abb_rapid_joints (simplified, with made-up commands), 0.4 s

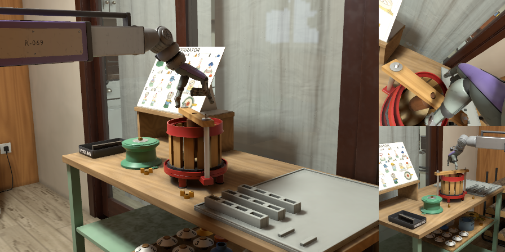R joints -16 90 171 -25 -61 41, 788 154 257, 0 -3 -100, 95 -32 1, 65, tips 15 -10 122, 16 103 119, 6 37 87, -9 32 78, -18 32 70. Torso joints 696. Base. Camera -13 -948 456, 56 80 -20, 82 -58 -2
MoveAbsJ [-16.0,90.2,171.4,-24.8,-60.8,41.0], v10, fine, tool0;
g_MoveTo 64.9;
Set_thumb [14.5,-9.9,121.9];
Set_index [15.6,103.2,118.6];
Set_middle [6.3,36.7,87.4];
Set_ring [-8.7,31.6,78.0];
Set_little [-18.4,32.4,70.0];
Set_torso [695.7];
Set_base [0.0,0.0,0.0];

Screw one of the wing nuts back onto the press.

MoveAbsJ [-14.6,90.9,154.0,-21.7,-59.5,33.5], v200, fine, tool0;
g_MoveTo 48.8;
Set_thumb [14.9,2.4,122.0];
Set_index [15.1,92.1,122.1];
Set_middle [6.7,36.8,86.6];
Set_ring [-8.9,30.6,76.9];
Set_little [-17.6,32.4,70.1];
